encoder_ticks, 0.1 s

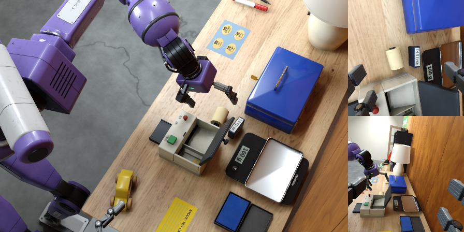R joints 75 73 -9 115 -49 44 -31, 565 -37 418, 18 98 -7, 98 -18 -4, 128. L joints -34 90 66 125 -108 68 -50, 491 472 131, 43 18 -88, 89 6 45, 128. Torso joints 299. Camera 770 -310 1470, -24 44 -87, 87 48 1
2899,2883,1947,3358,1487,2550,1695,128,1661,3074,2794,3471,822,2820,1482,128,299

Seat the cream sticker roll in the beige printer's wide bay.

2899,2883,1947,3358,1487,2550,1695,128,1660,3081,2762,3437,850,2780,1450,88,299
